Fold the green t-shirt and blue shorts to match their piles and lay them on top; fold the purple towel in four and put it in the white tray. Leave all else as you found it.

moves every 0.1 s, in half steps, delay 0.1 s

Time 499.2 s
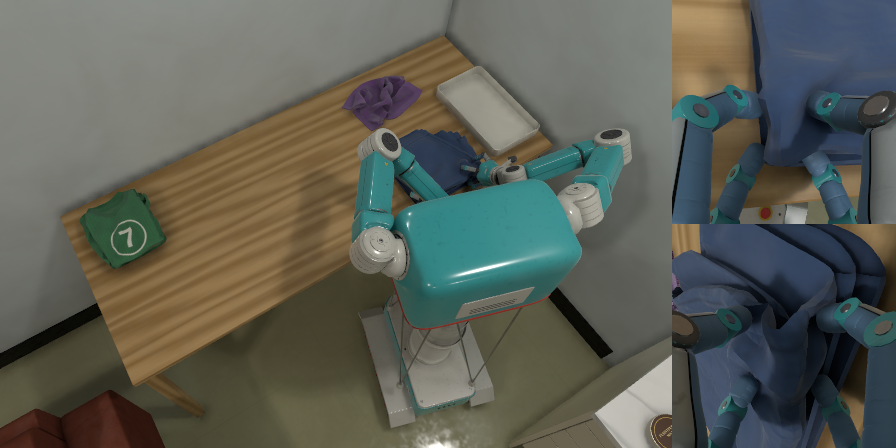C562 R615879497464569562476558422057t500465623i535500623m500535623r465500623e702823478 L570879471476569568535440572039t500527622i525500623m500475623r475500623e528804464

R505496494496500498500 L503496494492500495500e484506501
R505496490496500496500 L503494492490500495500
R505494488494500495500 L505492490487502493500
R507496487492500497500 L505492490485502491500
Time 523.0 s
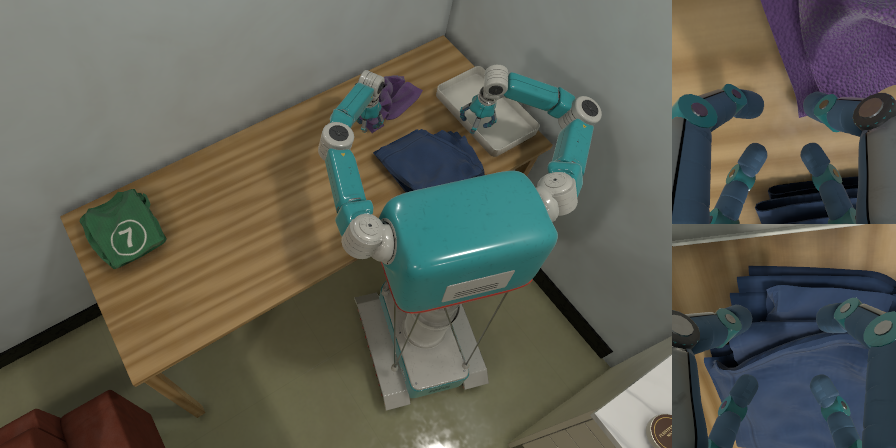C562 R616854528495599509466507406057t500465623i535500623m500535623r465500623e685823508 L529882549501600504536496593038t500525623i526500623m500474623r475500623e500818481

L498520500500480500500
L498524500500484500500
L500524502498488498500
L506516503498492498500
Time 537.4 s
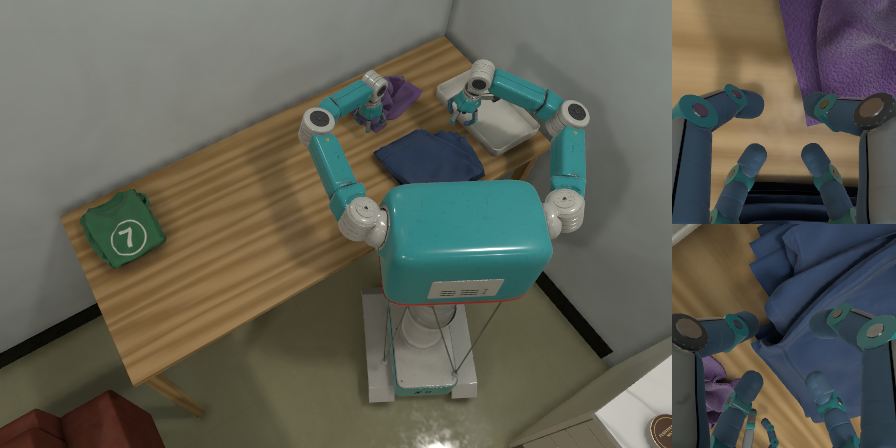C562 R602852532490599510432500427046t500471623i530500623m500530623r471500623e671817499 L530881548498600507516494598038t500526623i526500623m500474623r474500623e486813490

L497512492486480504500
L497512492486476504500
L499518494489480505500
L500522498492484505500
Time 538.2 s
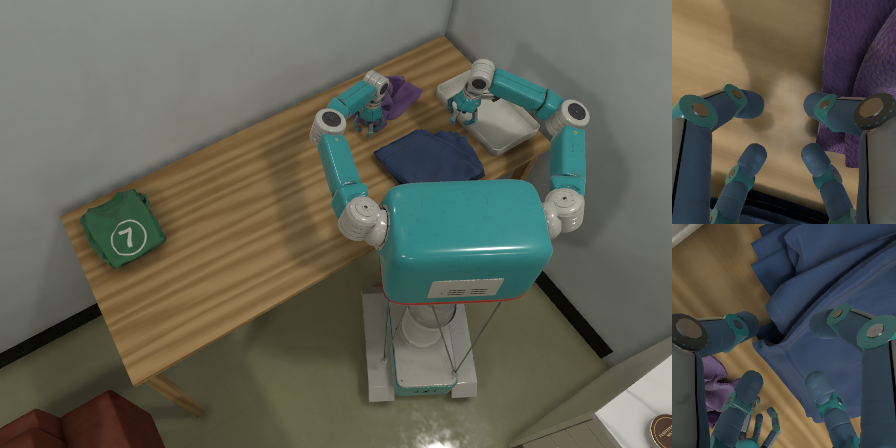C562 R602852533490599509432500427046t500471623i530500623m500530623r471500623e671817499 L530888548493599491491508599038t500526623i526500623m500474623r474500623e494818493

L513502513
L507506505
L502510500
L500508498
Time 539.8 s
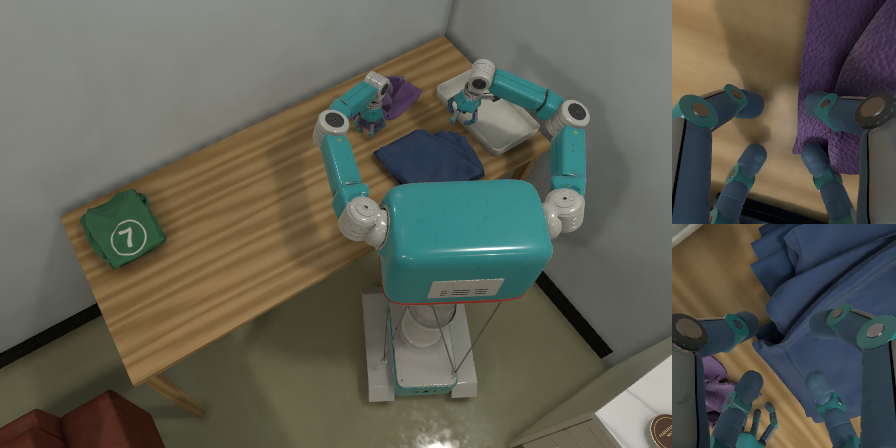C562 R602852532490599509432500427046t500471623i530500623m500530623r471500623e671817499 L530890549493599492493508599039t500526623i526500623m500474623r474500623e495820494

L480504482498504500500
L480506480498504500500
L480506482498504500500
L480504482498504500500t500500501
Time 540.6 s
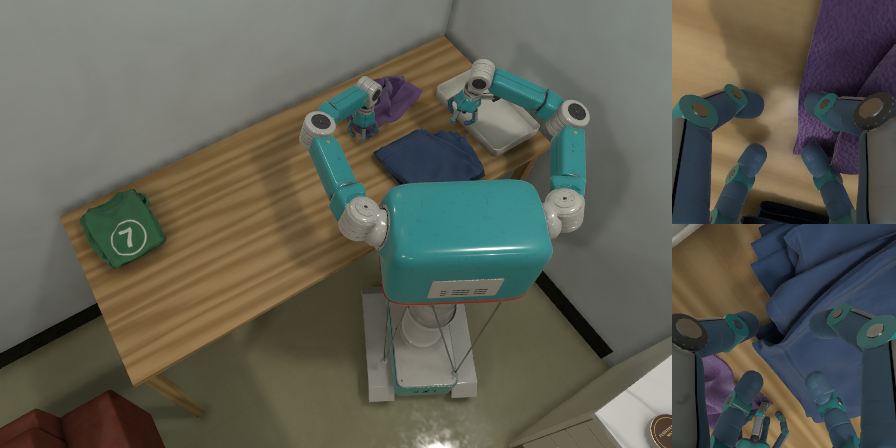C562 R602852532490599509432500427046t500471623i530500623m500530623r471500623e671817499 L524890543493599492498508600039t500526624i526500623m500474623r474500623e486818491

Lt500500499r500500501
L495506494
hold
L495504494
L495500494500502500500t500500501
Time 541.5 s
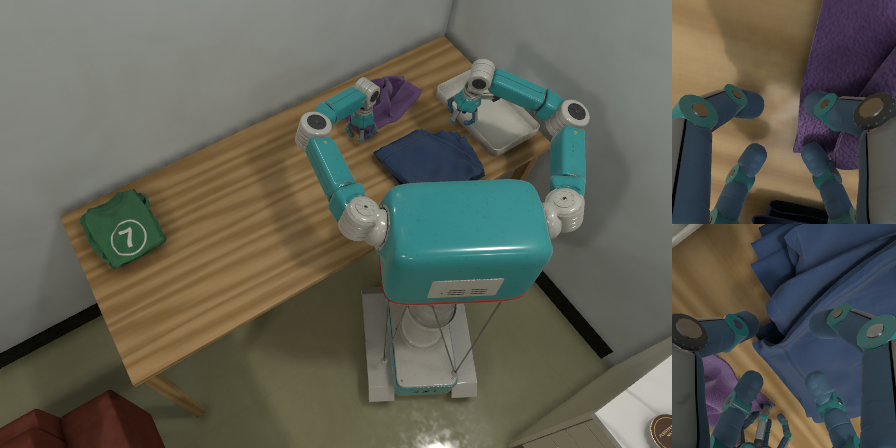C562 R602852533490599509432500427046t500471623i530500623m500530623r471500623e671817499 L523889542494600495501505600039t500526624i526500623m500474623r474500624e483817489

L500486498504504498500
L500490498
hold
hold
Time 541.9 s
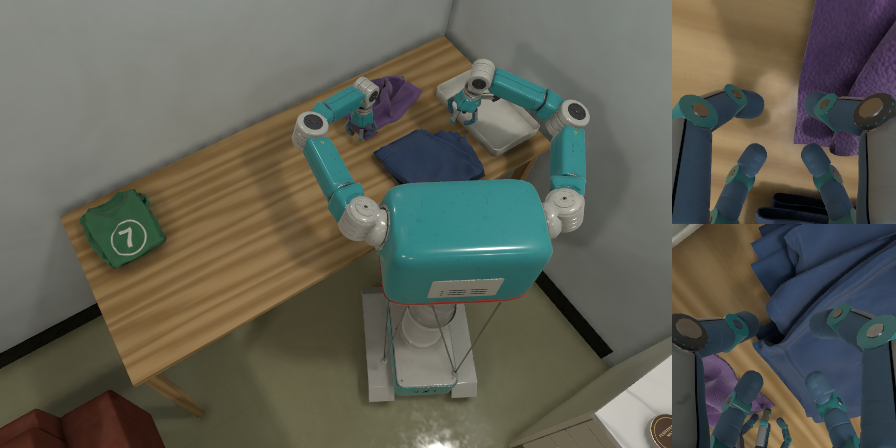C562 R602852533490599509432500427046t500471623i530500623m500530623r471500623e671817499 L523887542496600497504503600039t500526624i526500623m500474623r474500623e481815488

hold
L502502500
L502506500496500502500
L502512500494500505500
L502514500494500505500
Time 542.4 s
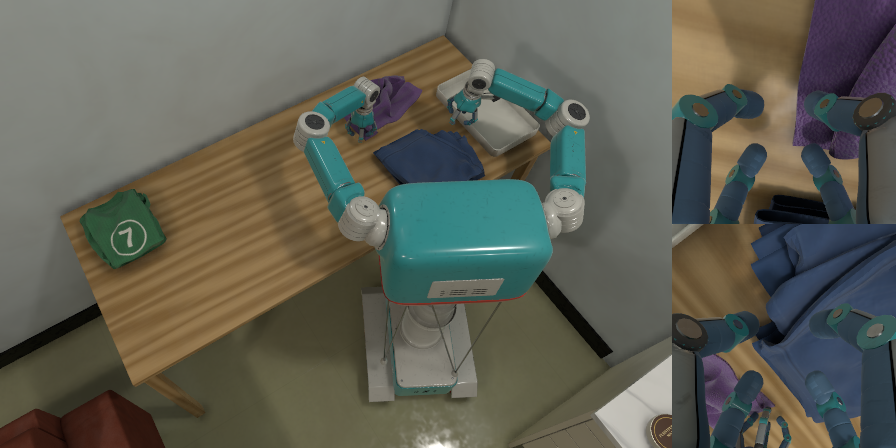C562 R602852533490599509432500427046t500471623i530500623m500530623r471500623e671817499 L523888543494600496504505600039t500526624i526500623m500474623r474500623e482816489

L502512498494500503500
L500508498496500502500
L500506498
hold
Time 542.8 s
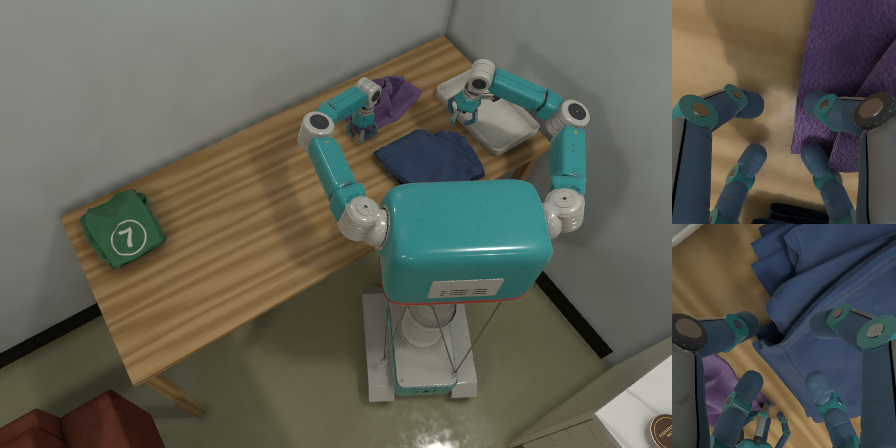C562 R602852532490599510432500427046t500471623i530500623m500530623r471500623e671817499 L523890543492599493504508600038t500526623i526500623m500474623r474500623e485818490

L500504498498500500500
hold
Lr500500501
L500504496t500501500
L495504492
L491504491
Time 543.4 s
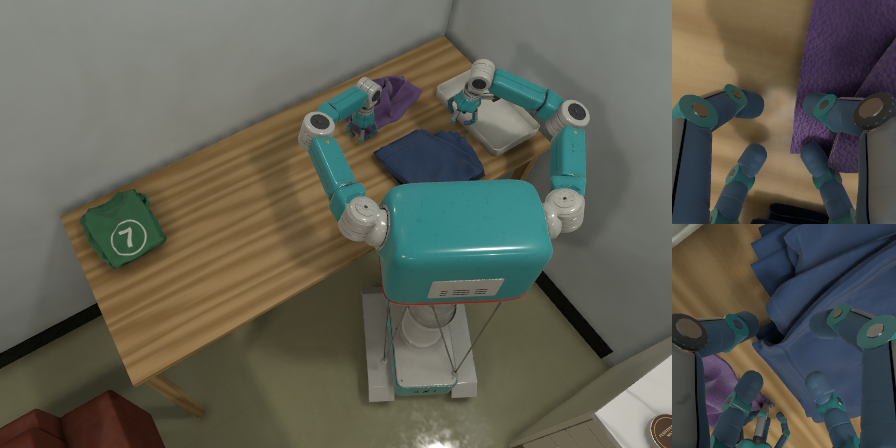C562 R602852532490599509432500427046t500471623i530500623m500530623r471500623e671817499 L523890543492599492504508600038t500525623i526500623m500474623r475500623e485818490

L484504486
L478504482498502500500
L473504479r499500500
L471504477500502502500
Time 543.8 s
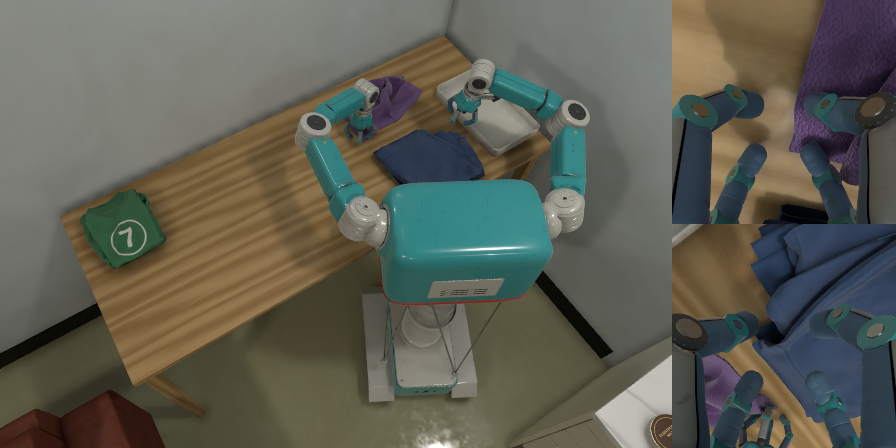C562 R602852532490599509432500427046t500471623i530500623m500530623r471500623e671817499 L521890541493599492504508600038t500526623i526500623m500474623r475500623e482817489

L469504475500502502500
L469504475498502500500
L469504475498502500500r499500501
L471504475498502500500
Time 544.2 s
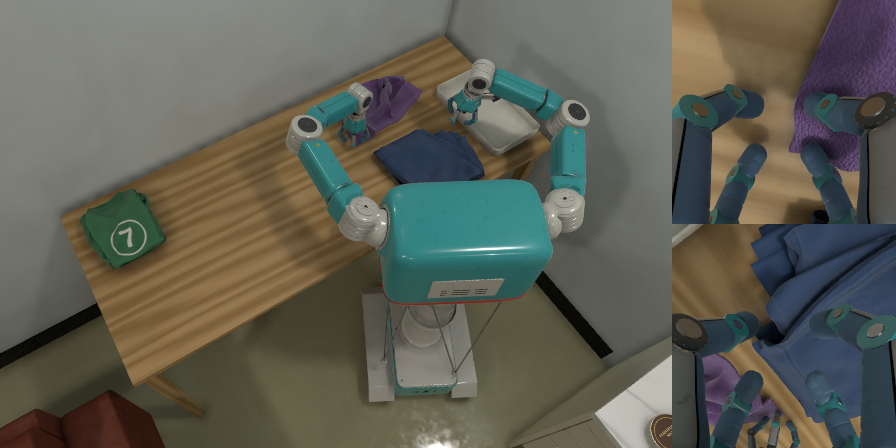C562 R602852532490599509432500427046t500471623i530500623m500530623r471500623e671817499 L515890537492599493506508600038t500526623i526500623m500474623r475500623e475816486

L471504475498502500500
L471504475498502500500r499500501
L471504477498502502500t500500501
L476504481498502502500
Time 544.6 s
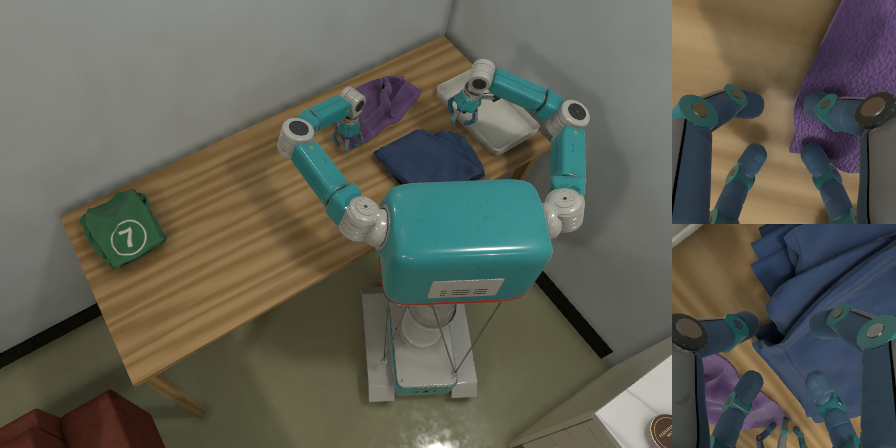C562 R602852532490599509432500427046t500471623i530500623m500530623r471500623e671817499 L509890532493599493508508599038t500526623i526500623m500474623r474500623e470815482

L480504484
L485504488
L491504491r499500500
hold
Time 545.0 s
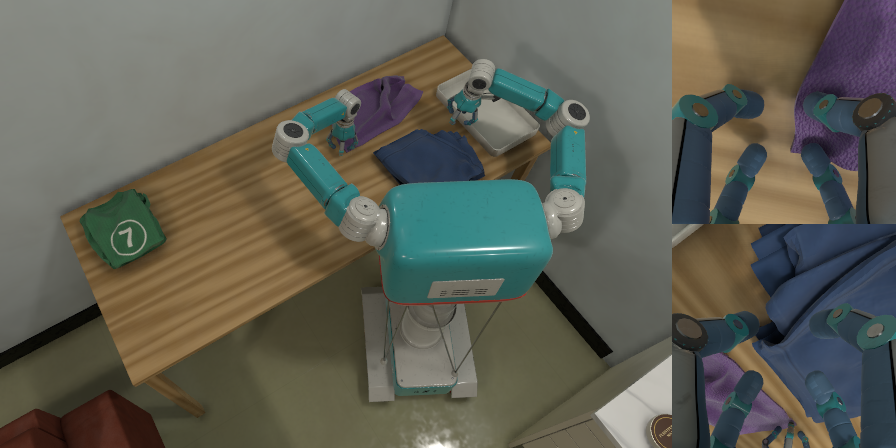C562 R602852532490599509432500427046t500471623i530500623m500530623r471500623e671817499 L506890530492599493509508599038t500525623i526500623m500474623r474500623e466814479

Lt500501500
hold
hold
L498500496500500500500
L498494496502500498500
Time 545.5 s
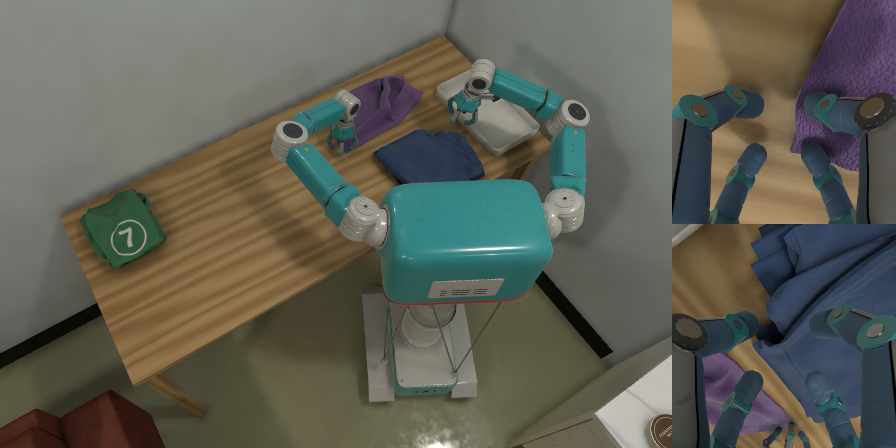C562 R602852532490599509432500427046t500471623i530500623m500530623r471500623e671817499 L506890530492599493509508599038t500526623i526500623m500474623r474500623e466814479

L498488496504500498500
L500482498506500497500
L502482500506500495500r501500500
L502484500506500495500
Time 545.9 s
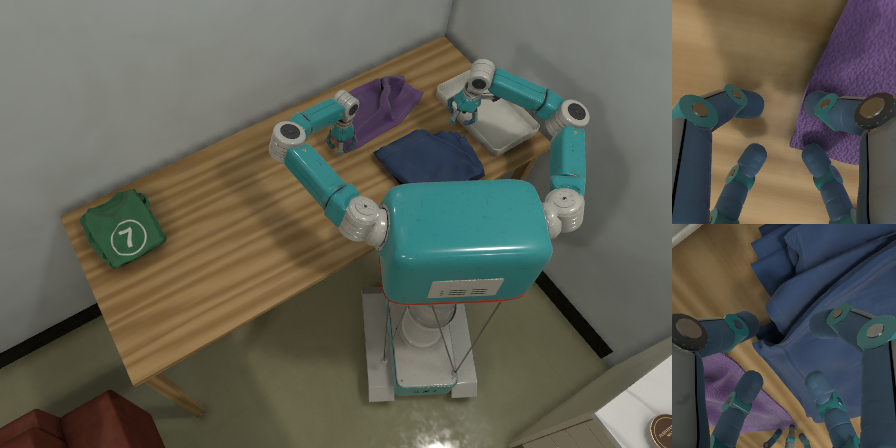C562 R602852533490599509432500427046t500471623i530500623m500530623r471500623e671817499 L505888529494600495509505599039t500526623i526500623m500474623r474500623e464813478

hold
Lt500499500
hold
hold
L504496502500504500500t500502500i502500500m500498500r498500500
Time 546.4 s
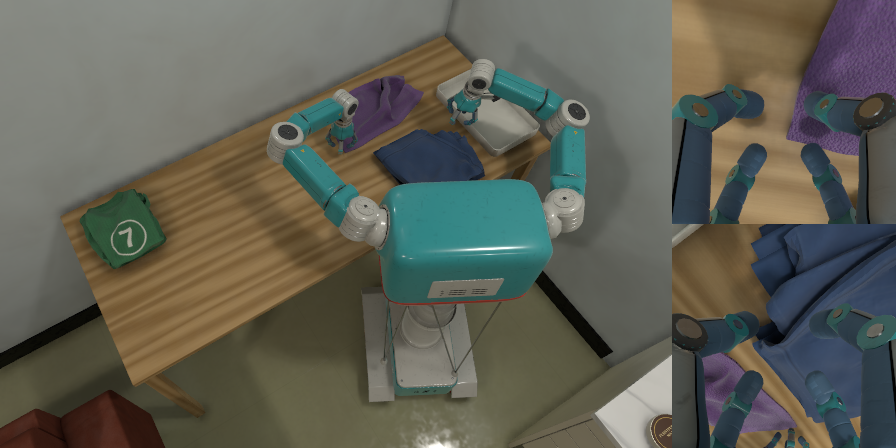C562 R602852533490599509432500427046t500471623i530500623m500530623r471500623e671817499 L506887530496600498509503600038t500526623i526500623m500474623r474500623e463812477

L511496505500506500500
L517496508502508498500
L519498510504512496500
L517498510504514496500
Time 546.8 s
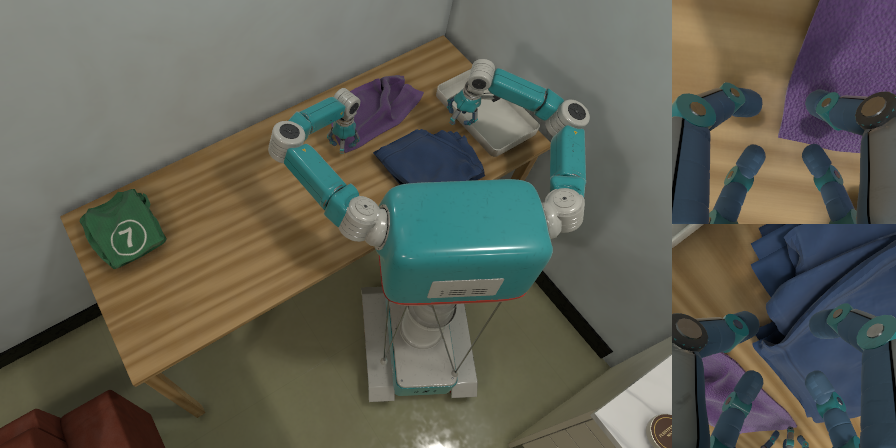C562 R602852533490599509432500427046t500471623i530500623m500530623r471500623e671817499 L508886531497600498513502599042t500527623i527500623m500473623r473500623e465813478

L515498508502514496500
L509500505502512496500
L504504500502508498500
L500510498
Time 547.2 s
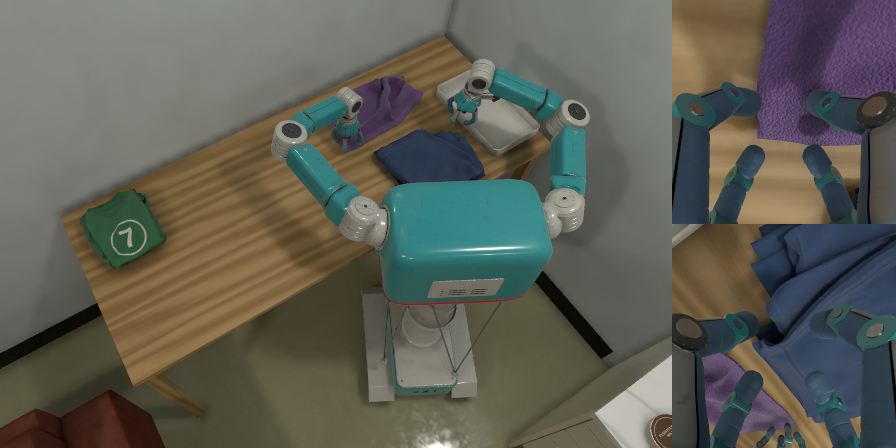C562 R602852533490599509432500427046t500471623i530500623m500530623r471500623e671817499 L511887533500600500523500597042t500528623i528500623m500472623r473500623e466814479

L500518498500502500500
L500518498500502500500
L500512498500502500500
hold
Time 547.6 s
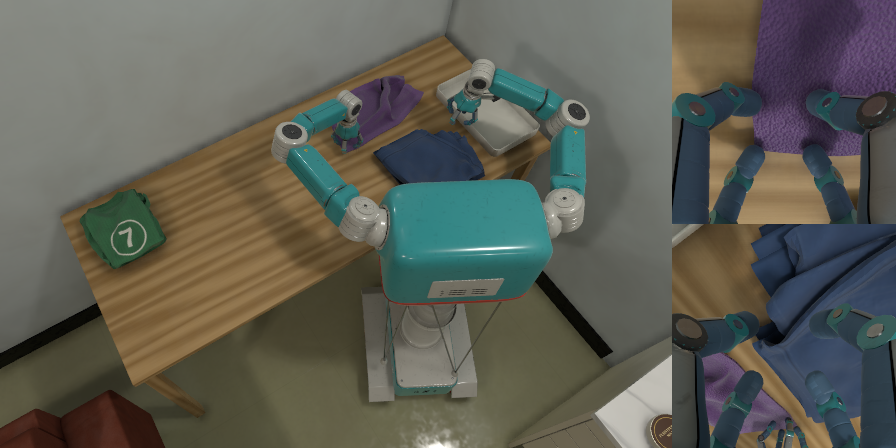C562 R602852533490599509432500427046t500471623i530500623m500530623r471500623e671817499 L511890533500600500525500597042t500527623i527500623m500472623r473500623e466815479

hold
Lr499500500
hold
Lt500496500i496500500m500504500r504500500
Lt500495500i495500500m500505500
Lt500495500
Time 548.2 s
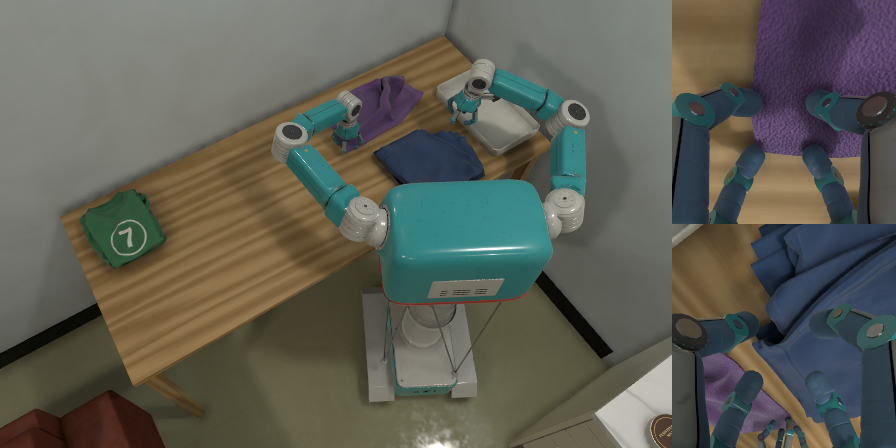C562 R602852532490599509432500427046t500471623i530500623m500530623r471500623e671817499 L511890533500600500525500597041t500527623i527500623m500473623r473500623e466816479

Lt500495500i495500500m500505500r504500500
Lt500495500i495500500m500505500r504500500
Lt500495500i495500500m500505500r504500500
Lt500494500i495500500m500505500r505500500
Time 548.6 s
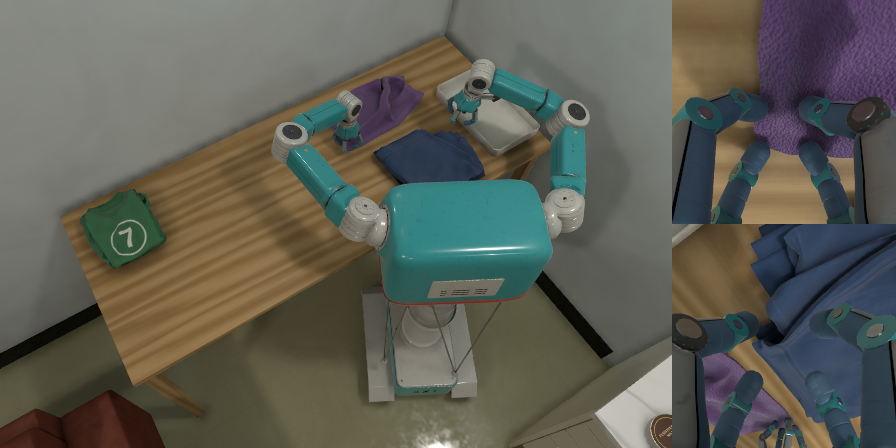C562 R602852532490599509432500427046t500471623i530500623m500530623r471500623e671817499 L511890533500600500525500597030t500521623i522500623m500478623r477500623e466816479

Lt500494500i495500500m500505500r505500500
Lt500494500i495500500m500505500r505500500
Lt500494500i495500500m500505500r505500500
Lt500494500i494500500m500506500r505500500
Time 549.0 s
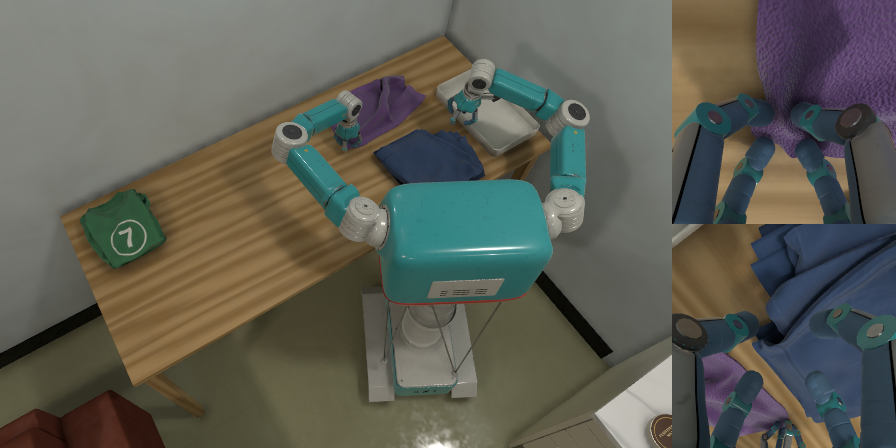C562 R602852532490599509432500427046t500471623i530500623m500530623r471500623e671817499 L511890533500600500525500597019t500515624i517500623m500483623r481500623e466816479

Lt500493499i494500500m500506500r506500500
Lt500496499i494500499m500507499r506500499
Lt500498498i493500499m500508498r507500499
Li493500499m500504498r508500499
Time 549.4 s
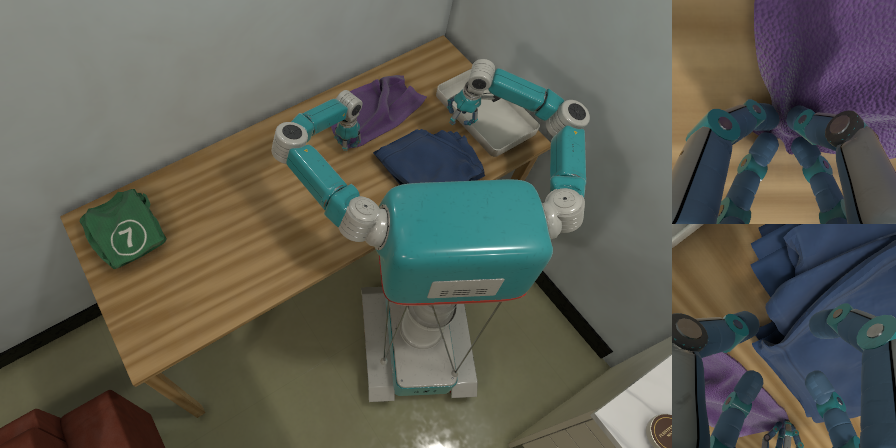C562 R602852532490599510432500427046t500471623i530500623m500530623r471500623e671817499 L511890533500600501525499597012t500511625i513500624m500486625r484500624e466815479

Li493500499r502500499
Lt500491496i489500494m500513494r512500494
Lt500478486i471500477m500531478r530500478
Lt500469475i460500459m500542460r541500461
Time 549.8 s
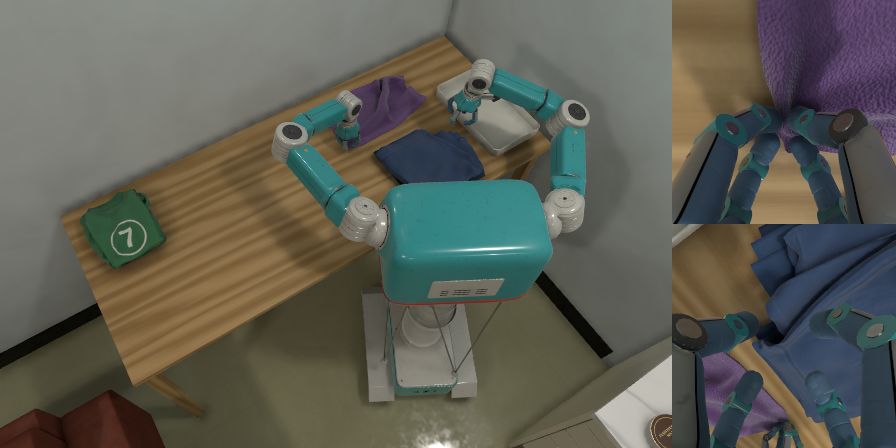C562 R602852532490599509432500427046t500471623i530500623m500530623r471500623e671817499 L511890533500600500525500597010t500511624i510500624m500488624r487500624e466815479

Lt500467471i459500453m500542455r541500457
Li460500455m500539457r539500459
hold
hold
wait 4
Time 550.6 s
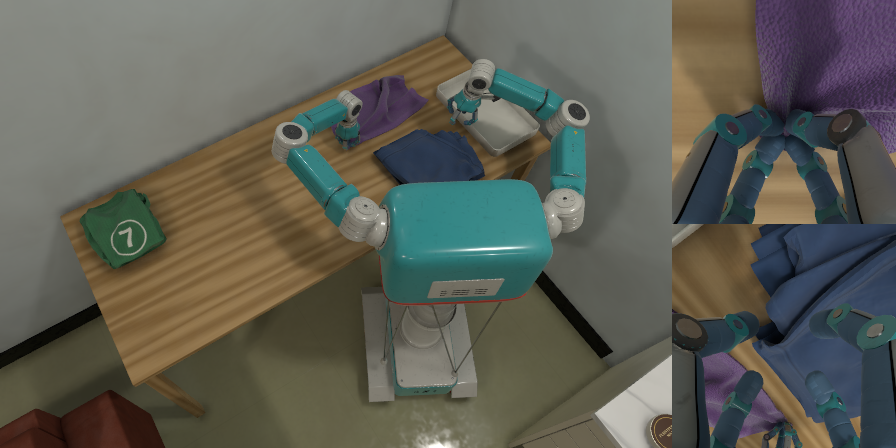C562 R602852532490599509432500427046t500471623i530500623m500530623r471500623e671817499 L511890533500600500525500597004t500509623i508500623m500492622r491500621e466816479

hold
hold
hold
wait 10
L496500496
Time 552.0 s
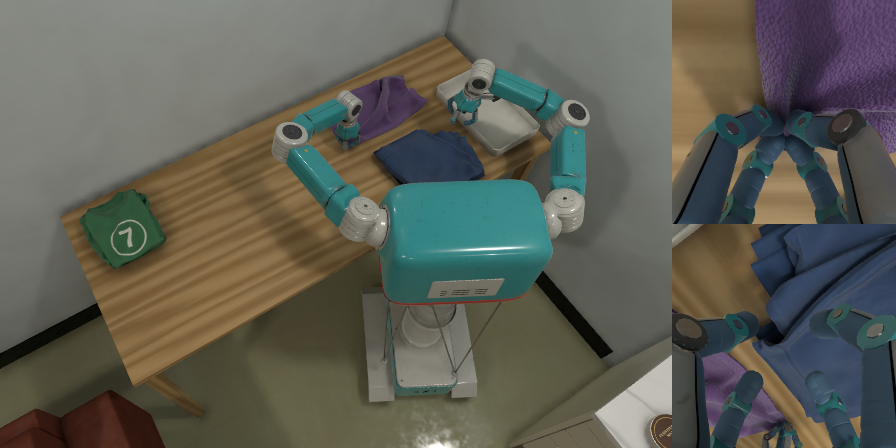C562 R602852532490599509432500427046t500471623i530500623m500530623r471500623e671817499 L511890533500600500525500597004t500509623i508500623m500492622r491500621e466816479

L493492495502500500500
L491482493
L491474491504500502500
L493468491504500502500e489478489
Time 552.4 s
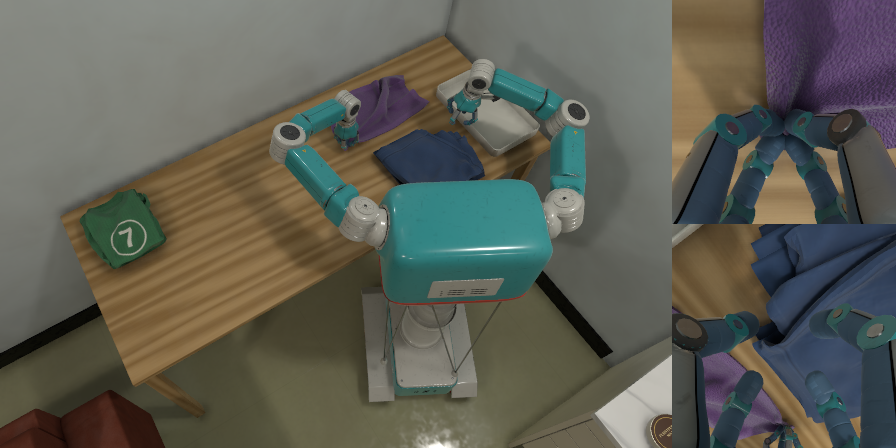C562 R602852533490599509432500427046t500471623i530500623m500530623r471500623e671817499 L510888532500600501525499597004t500509623i508500623m500493622r491500621e465815478

L493466493504500500500e486476485
L493468493504500500500e487478487
L493470493504500500500
L493476493
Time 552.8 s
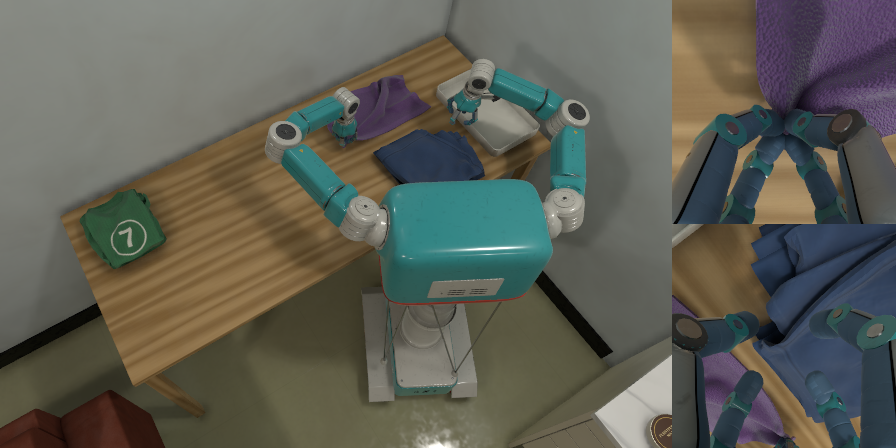C562 R602852532490599509432500427046t500471623i530500623m500530623r471500623e671817499 L508882531500600505526496597004t500509623i508500623m500493622r491500621e462810476

L495478494502500500500
hold
hold
hold
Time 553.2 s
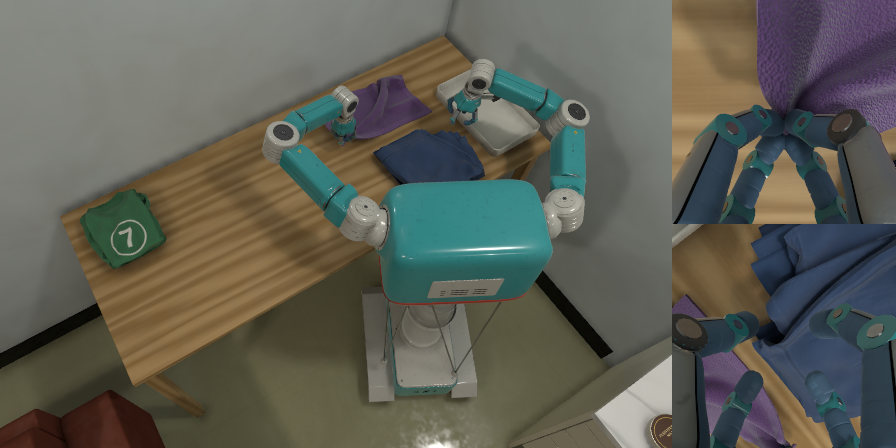C562 R602852533490599509432500427046t500471623i530500623m500530623r471500623e671817499 L507879530500600506525495597004t500510623i508500623m500493622r491500621e461808474

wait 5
R496500504502498500500t500501500i498500500m500498500r502500500
R490502515504494500500t500507498i490500497m500490497r510500497
R483504526508492501500t500503499i496500499m500495499r504500499
R478506537512488501500t500509497i488500496m500488496r512500496
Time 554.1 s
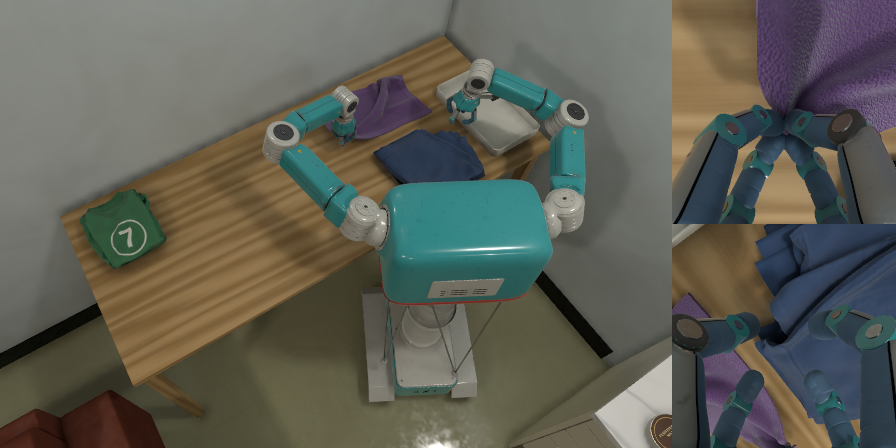C562 R601852534490599511433501426041t500472623i527500622m500527622r473500622e670817500 L507879530500600506525495597004t500510623i508500623m500493622r491500621e461808474

R473510545514486500500t500497502i504500502m500504502r496500502
R469512550514484502500t500496502i505500502
R470512552514484502500
R470512552516484500500
